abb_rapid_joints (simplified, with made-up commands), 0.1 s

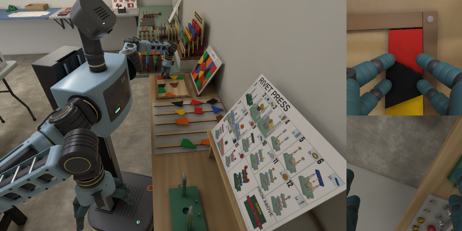R joints 110 113 -81 136 -74 115 164, 249 -402 229, 0 0 -100, 73 68 0, 112, tips 19 -66 131, 19 66 131, -19 66 131, -19 -66 131. L joints 98 119 -109 73 -97 89 62, 101 706 32, -23 -7 -97, -28 96 0, 23, tips 18 21 131, 19 -18 130, -19 -24 131, -19 24 131. Torso joints 673. Base. Camera 486 -607 747, -18 75 -63, 97 23 0
T_ROB_R: MoveAbsJ [110.4,112.5,-80.6,136.3,-74.1,115.2,163.6], v10, fine, tool0;
T_ROB_R: g_MoveTo 111.7;
T_ROB_R: Set_thumb [18.6,-65.9,131.2];
T_ROB_R: Set_index [18.6,65.7,131.2];
T_ROB_R: Set_middle [-18.6,65.7,131.2];
T_ROB_R: Set_ring [-18.6,-65.7,131.2];
T_ROB_L: MoveAbsJ [98.4,119.0,-109.3,72.9,-97.2,89.5,61.9], v10, fine, tool0;
T_ROB_L: g_MoveTo 22.8;
T_ROB_L: Set_thumb [18.3,20.7,130.6];
T_ROB_L: Set_index [18.6,-18.3,130.0];
T_ROB_L: Set_middle [-18.6,-23.8,131.0];
T_ROB_L: Set_ring [-18.6,24.1,131.1];
Set_torso [673.4];
Set_base [0.0,0.0,0.0];

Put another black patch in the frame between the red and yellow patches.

T_ROB_L: MoveAbsJ [98.5,118.8,-109.8,72.6,-97.0,89.0,61.9], v20, fine, tool0;
T_ROB_L: g_MoveTo 22.3;
T_ROB_L: Set_thumb [18.3,20.2,130.8];
T_ROB_L: Set_index [18.6,-18.0,129.9];
T_ROB_L: Set_middle [-18.6,-17.9,129.4];
T_ROB_L: Set_ring [-18.6,18.1,130.3];
